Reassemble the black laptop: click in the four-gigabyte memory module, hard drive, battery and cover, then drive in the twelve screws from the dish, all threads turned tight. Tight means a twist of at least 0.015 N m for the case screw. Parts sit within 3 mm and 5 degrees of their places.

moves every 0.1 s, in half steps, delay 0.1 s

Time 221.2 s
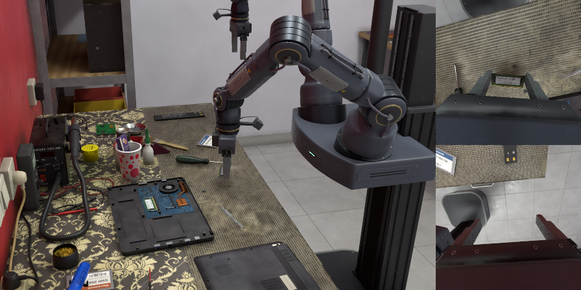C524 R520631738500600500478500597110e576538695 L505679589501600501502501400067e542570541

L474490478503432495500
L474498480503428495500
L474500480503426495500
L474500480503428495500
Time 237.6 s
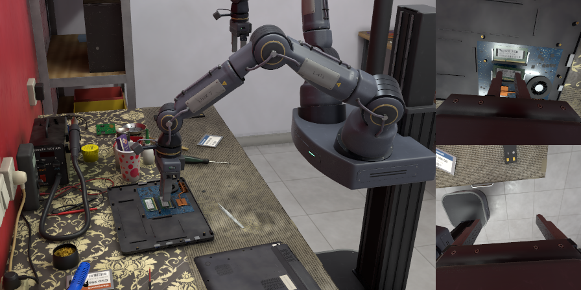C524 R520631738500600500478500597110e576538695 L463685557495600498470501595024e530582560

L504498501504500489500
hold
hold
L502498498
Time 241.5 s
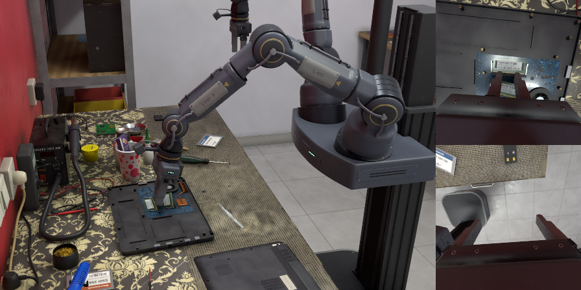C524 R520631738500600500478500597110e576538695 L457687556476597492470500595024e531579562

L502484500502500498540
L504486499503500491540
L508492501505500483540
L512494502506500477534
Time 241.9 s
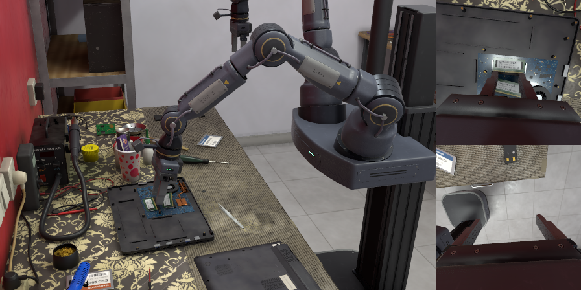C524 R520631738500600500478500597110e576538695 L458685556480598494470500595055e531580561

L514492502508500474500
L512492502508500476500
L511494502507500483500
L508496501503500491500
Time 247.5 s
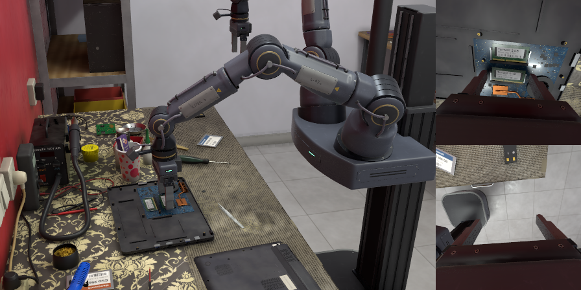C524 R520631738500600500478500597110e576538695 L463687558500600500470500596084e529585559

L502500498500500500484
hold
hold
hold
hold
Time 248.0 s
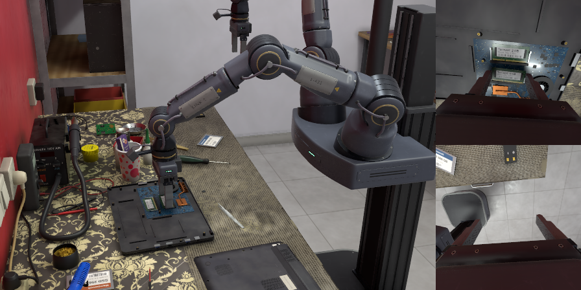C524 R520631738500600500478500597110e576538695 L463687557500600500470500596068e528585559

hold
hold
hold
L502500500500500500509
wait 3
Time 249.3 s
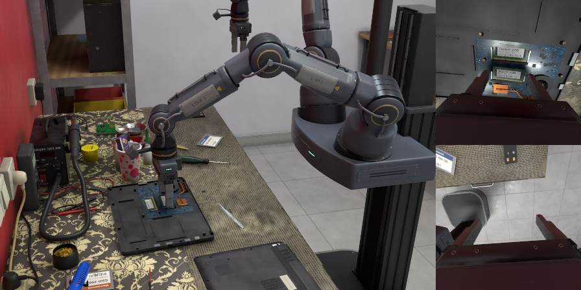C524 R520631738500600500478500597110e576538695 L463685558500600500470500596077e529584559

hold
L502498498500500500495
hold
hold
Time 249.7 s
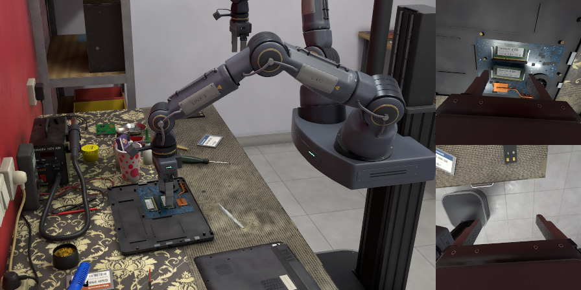C524 R520631738500600500478500597110e576538695 L463684557501600500471500596072e529584559

hold
L502500500
L506506501
L509510503
L506508501
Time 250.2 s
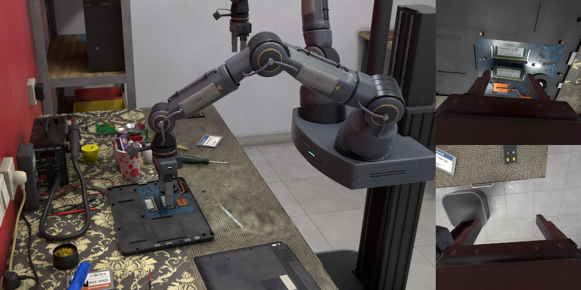C524 R520631738500600500478500597110e576538695 L464685558501600500470500596072e529584559

hold
hold
hold
L502502500
L502506500
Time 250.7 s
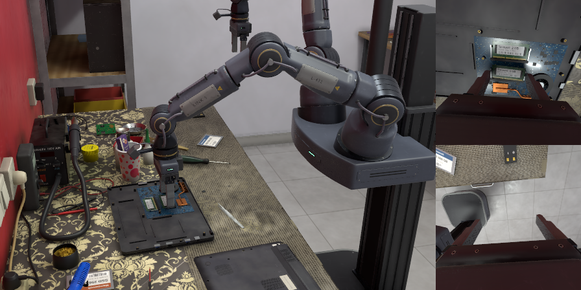C524 R520631738500600500478500597110e576538695 L464686558501600500470500596072e529584559

L502506500
L502506498
hold
hold
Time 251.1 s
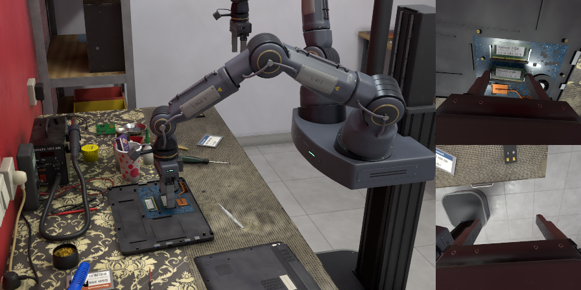C524 R520631738500600500478500597110e576538695 L464687558500600500471500596072e529585559

L502502498
L499498496
L497498494
L497500494
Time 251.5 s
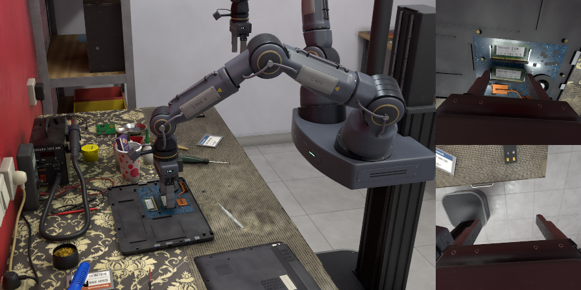C524 R520631738500600500478500597110e576538695 L463687558501600500471500596072e529585559

hold
L501500496
hold
hold
hold
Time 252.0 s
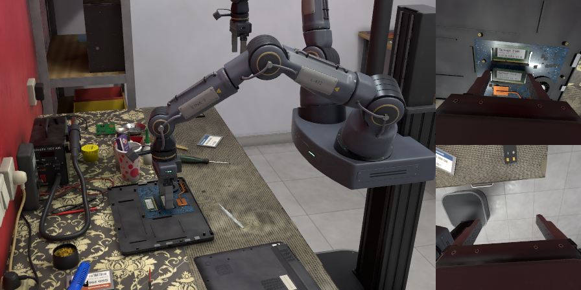C524 R520631738500600500478500597110e576538695 L463687557501600500471500596072e528586558

hold
L502490500
L502484502
L500486502
L502494500
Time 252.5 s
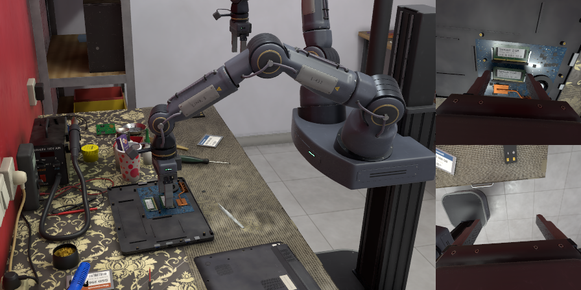C524 R520631738500600500478500597110e576538695 L463685557501600500470500596072e529584559

hold
hold
L502500502500500500460
L502502502500500500460
L502502502500500500460
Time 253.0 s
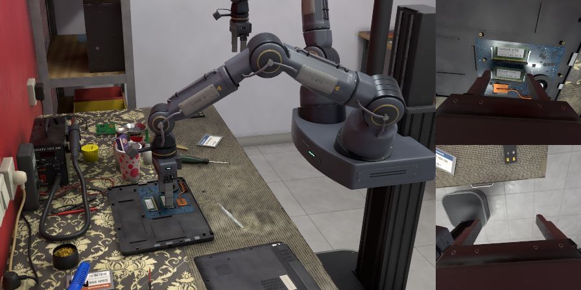C524 R520631738500600500478500597110e576538695 L463686558501600500470500596072e529585559

hold
L502498500500500502466
hold
hold
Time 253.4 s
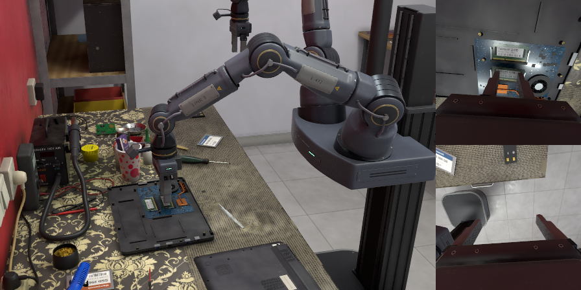C524 R520631738500600500478500597110e576538695 L463686558500600500470500596032e529584559

hold
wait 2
L504504497
L504508497
L502510498
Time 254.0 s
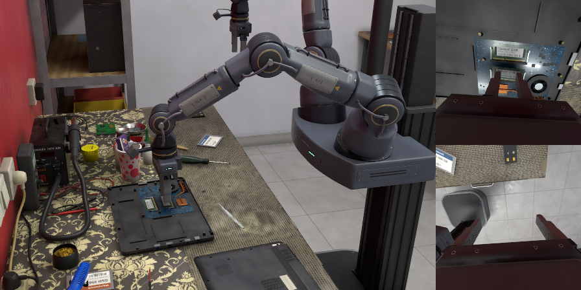C524 R520631738500600500478500597110e576538695 L463686558500600500470500596030e529584559

L502508500
L502504500
hold
hold
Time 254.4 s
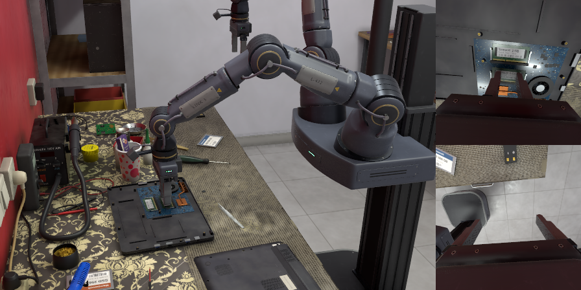C524 R520631738500600500478500597110e576538695 L463687557500600500470500596030e529585559

L504508499
L504510501
L504510501
hold
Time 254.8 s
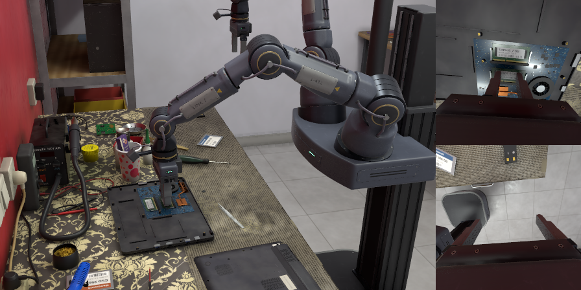C524 R520631738500600500478500597110e576538695 L463688557500600500470500596030e528585559

hold
L504516501
L504524501
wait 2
L504524501502500498500
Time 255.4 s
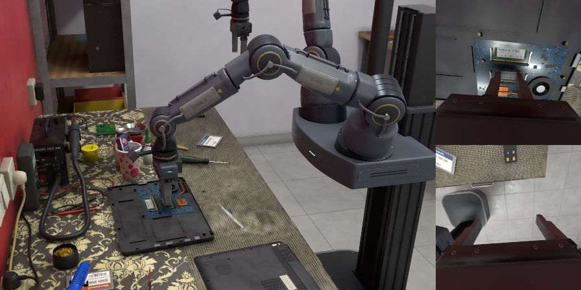C524 R520631738500600500478500597110e576538695 L463688557499600500470500596030e528586559

hold
hold
L504530501
L504536501
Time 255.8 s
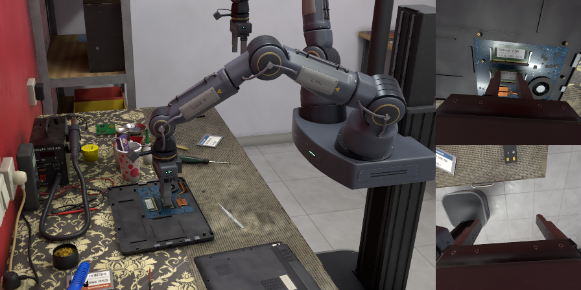C524 R520631738500600500478500597110e576538695 L463688557500600500470500596030e528586559

hold
hold
hold
L504540501
L504544501
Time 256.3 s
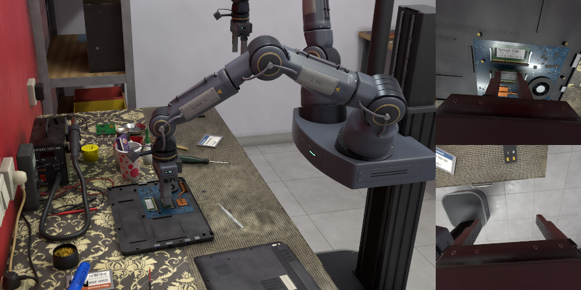C524 R520631739500600500478500597110e576538695 L463688557500600500470500596030e528586559

L504546501
L504544499
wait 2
L504510499500500498531
L504476499
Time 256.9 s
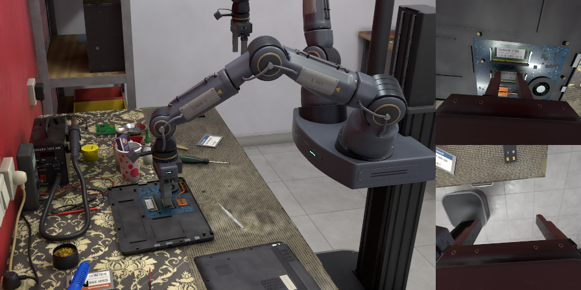C524 R521631739500600500478500597110e576538695 L463688557500600500470500596030e528587559

L504446501
L504430501
L504458499
hold
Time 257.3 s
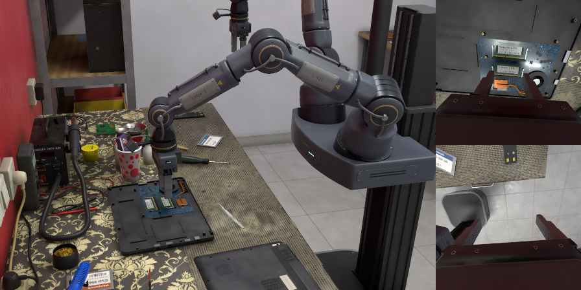C524 R520630738500600500478500597110e576538695 L463678558501600500470501596061e531580559

hold
hold
hold
hold
L512494535500494502524
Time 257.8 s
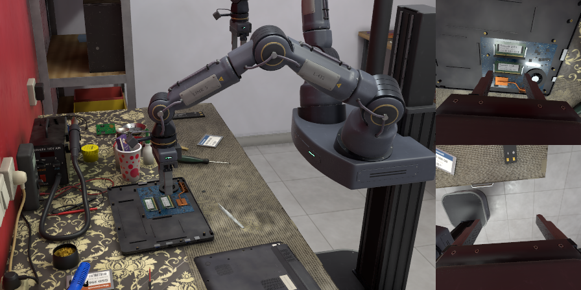C524 R520630738500600500478500597110e576538695 L463678558501600500470501596061e531580559

L522488573500486502500
L529488599500478500500
L529496601500472500500
L531500604500470500500
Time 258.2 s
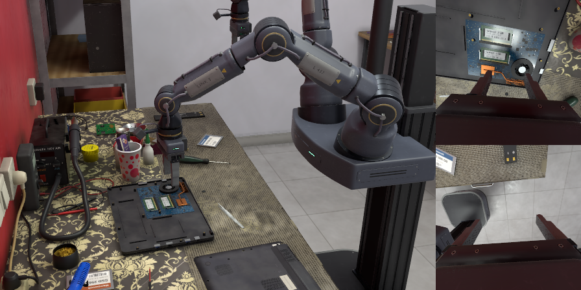C524 R520630738500600500478500597110e576538695 L468676574500600500459500591079e534574570

L532500608500470500500
L532500610502470500500
L530500607502470500500
L530500607500470500500
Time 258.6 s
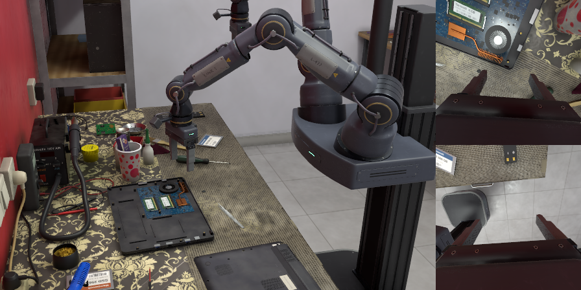C524 R520631738500600500478500597110e576538695 L473676594500600500442500581085e536572581

L530498607500470500500
L532498606500470502500
L532498606500470502500
L530498607500472500500
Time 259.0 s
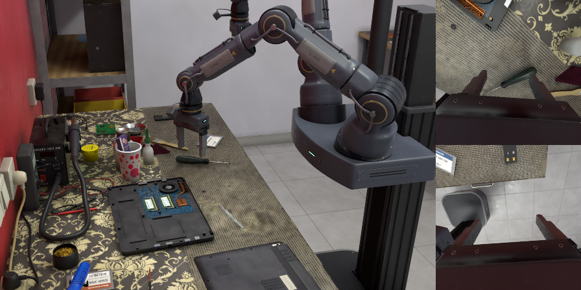C524 R520631738500600500478500597110e576538695 L481676621500600500423500564085e542573600

L530498607502472500500
L532500608502470500500
L532500606500470500500
L529500605500472500500
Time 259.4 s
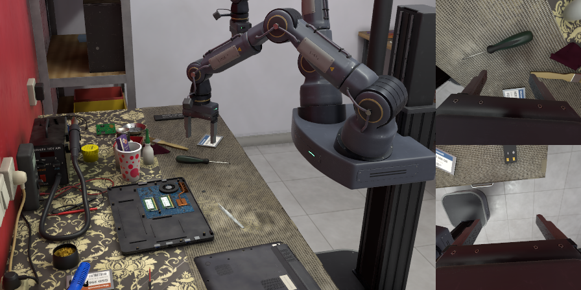C524 R520631738500600500478500597110e576538695 L487676644500600500411500545085e547579614

L529500603500474502500
L527504589502482502500
L522506571502490500500
L512504538
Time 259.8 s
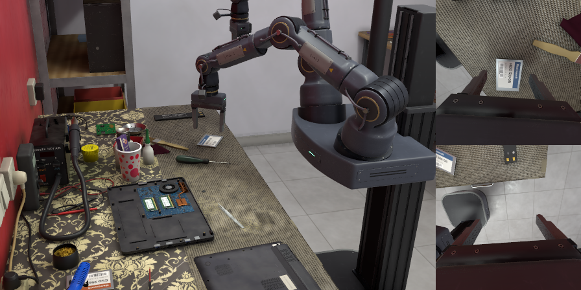C524 R520631738500600500478500597110e576538695 L493677665500600500405500530085e551587624

L506500513
hold
hold
L502526500
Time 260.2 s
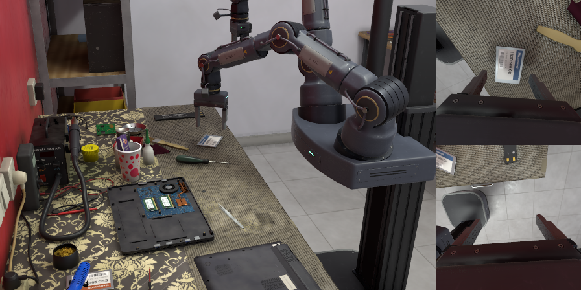C524 R520631738500600500478500597110e576538695 L493677668500600500404500529085e551588625

L500550500
L502552498
L502534500
L502524500
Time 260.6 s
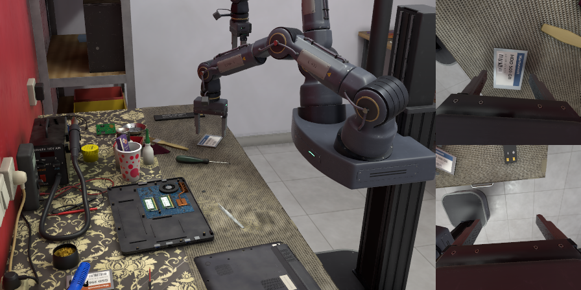C524 R520631738500600500478500597110e576538695 L493686669500600500404500529085e550594626

L502522498
L502512498
hold
hold
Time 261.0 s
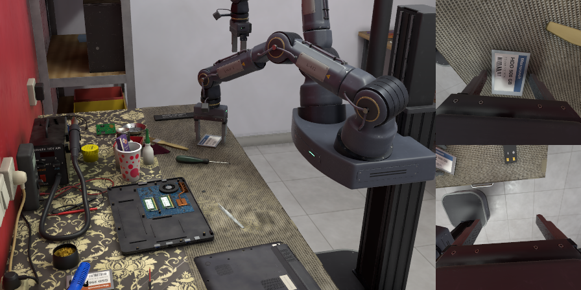C524 R520631738500600500478500597110e576538695 L493690669500600500404500529085e549596626

L502500498
L500500498
hold
hold
hold
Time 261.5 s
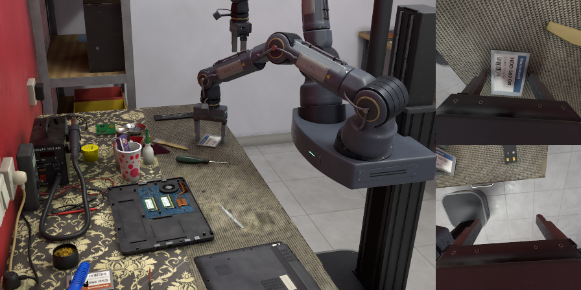C524 R520631738500600500478500597110e576538695 L493690669500600500404500529085e549596626

L502498498500500500460
L502498498500500500460
L502498500500500500460
L502498500
L502498500500500502460
L502498498500500502490
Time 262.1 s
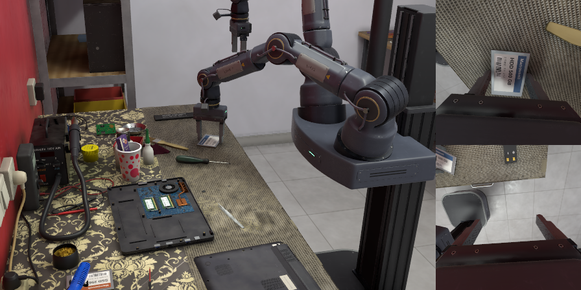C524 R520631738500600500478500597110e576538695 L493690669500600500404500529069e549597626

L502498498500500500490
L502498498500500500490
hold
hold
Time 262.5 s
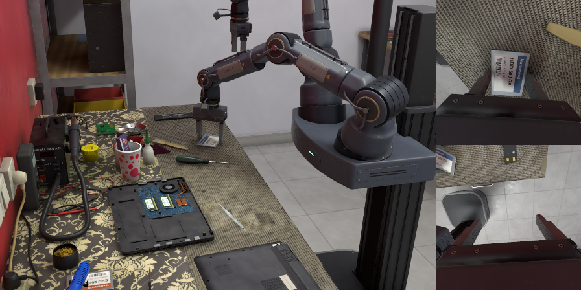C524 R520631738500600500478500597110e576538695 L493690668500600500404500529069e549596626

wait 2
L501462492
L499430480
L494428452500496500500
L489450421500490500500
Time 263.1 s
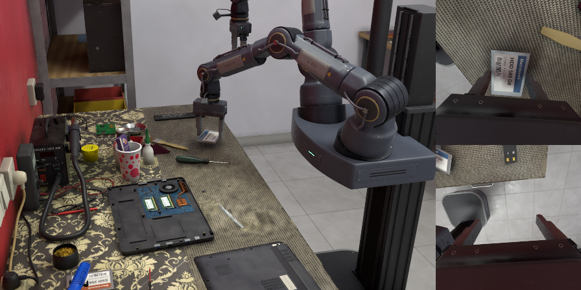C524 R520631738500600500478500597110e576538695 L492681666500600500404500529069e550587623

L484474403500488500500
L482490393500486500500
L484498393500486498500
L485498395500488500500
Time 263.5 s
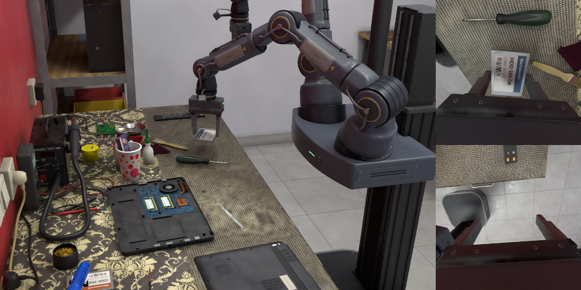C524 R520631738500600500477500597110e576538695 L489677645500600501402500520069e548576613

L484498393498488500500
L483498395498486500500
L482498393500486500500
L484498391500486500500
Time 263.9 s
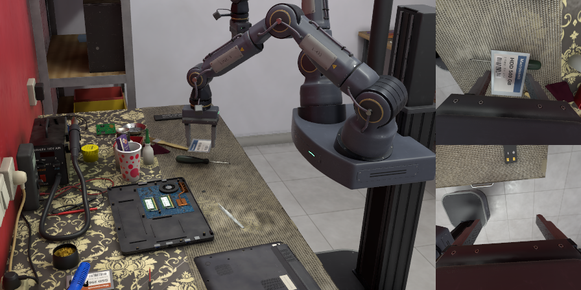C524 R520631738500600500478500597110e576538695 L485677622500600500401500510069e544571602

L482496391500486500500
L483498395500488500500
L485498395500488500500
L485498395498486500500
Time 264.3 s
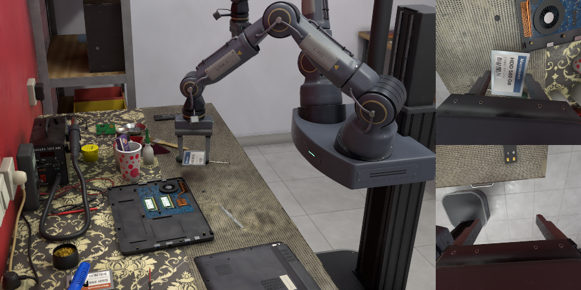C524 R520631738500600500478500597110e576538695 L481677601500600501400500501069e541569593

L483498395498486500500
L482498393500486500500
L483498395500488500500
L483498395500488500500
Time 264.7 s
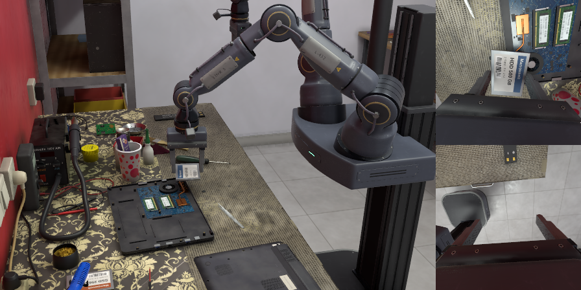C524 R520631738500600500478500597110e576538695 L476677576501600500401501490069e537570578

L482496393500486500500
L485498395500486502500
L485498395500486502500
L483500395500486500500
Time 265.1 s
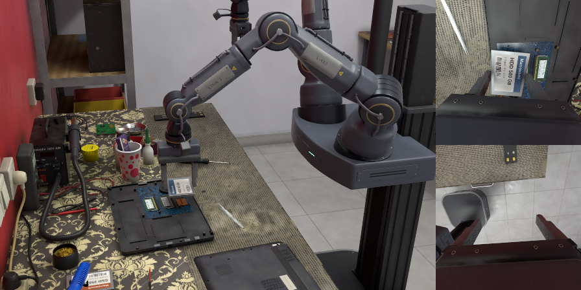C524 R520631738500600500478500597110e576538695 L472677553500600500402500480069e534573566

L483506395498488500500
L484514401498490500500
L488526417500494500500
L492534440
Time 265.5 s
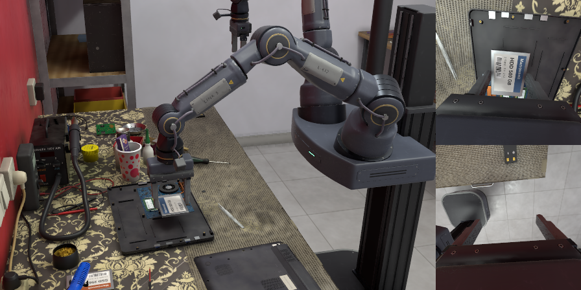C524 R520631738500600500478500597110e576538695 L468679531501600500404501471069e531582554

L497524470500498502500
hold
hold
hold
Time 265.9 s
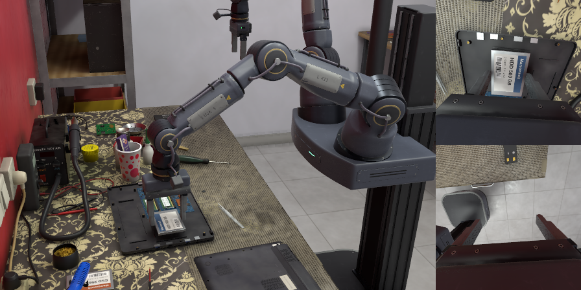C524 R520631738500600500478500597110e576538695 L467684525500600500405500470069e530585552

hold
hold
L500510500
L498522498500502500500
L500524498
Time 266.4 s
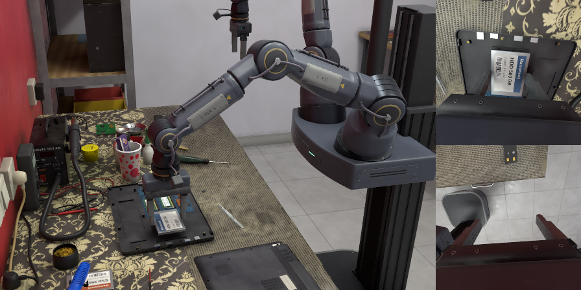C524 R520631738500600500478500597110e576538695 L467685525500600500404500470069e529587551

L500518500
hold
L502506500
hold
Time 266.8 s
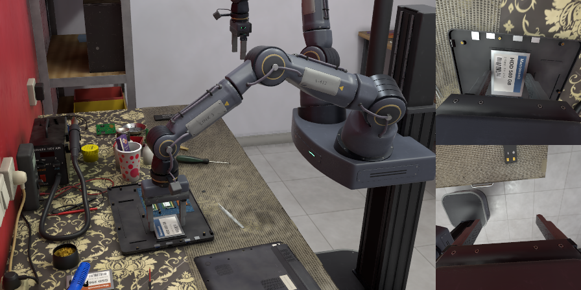C524 R520631738500600500478500597110e576538695 L467688525501600500404501471069e528589551

hold
L502512500
L502518500
L502524500
L502530500
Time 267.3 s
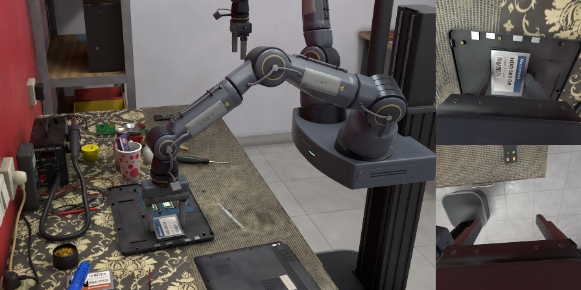C524 R520631738500600500478500597110e576538695 L466688525501600500404501471069e528590551

hold
L502528500
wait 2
L502518500
L502510500
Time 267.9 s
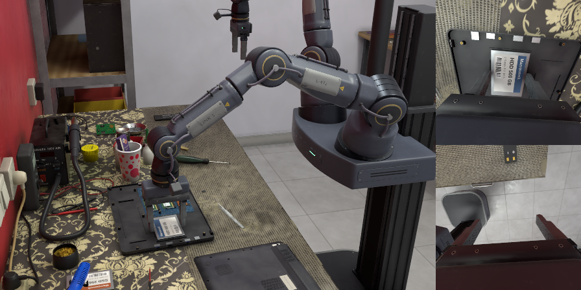C524 R520631739500600500477500597110e576538695 L467688525500600500404500471069e528590551

L502502500
L502494500
L502492500
hold
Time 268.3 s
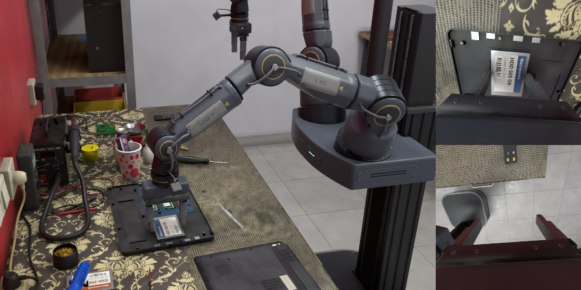C524 R520631738500600500477500597110e576538695 L467688525500600500404500471069e528589551

hold
hold
L502492500500500500510
L502492500500500500507
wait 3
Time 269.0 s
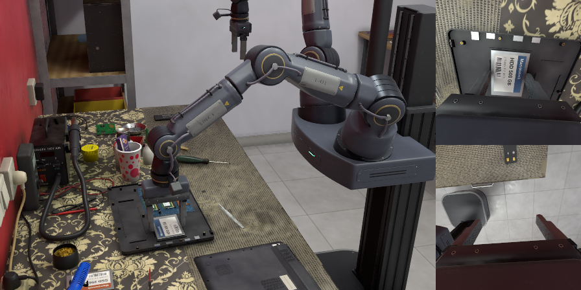C524 R520630738500600500478500597110e576538695 L467688525500600500404500471073e529588551

hold
hold
L502502500
hold
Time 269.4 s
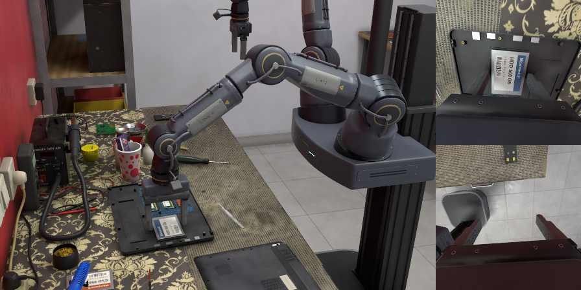C524 R520631738500600500478500597110e576538695 L467687525500600500404500471076e529588551

hold
hold
L502468500
L502436500
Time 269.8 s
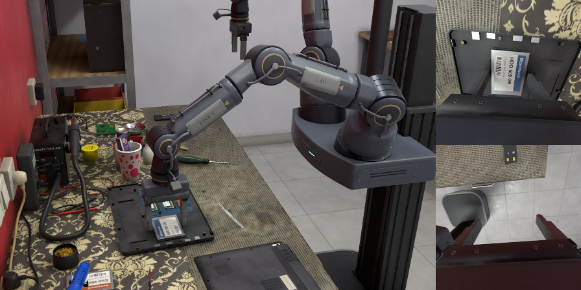C524 R520631738500600500478500597110e576538695 L467685525501600500404501471076e529587551

L502416500
L504412499
L502408498
L502406500
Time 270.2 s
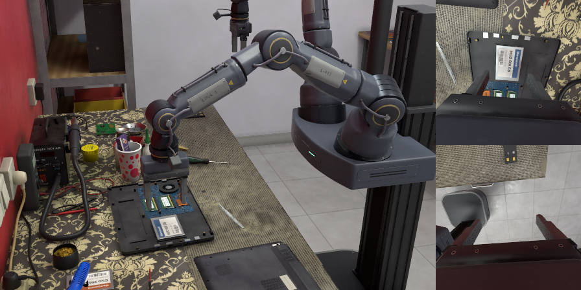C524 R520631738500600500478500597110e576538695 L466667525500600500404500471076e533577552

L504408499
L502408500
L502422498
L502444498
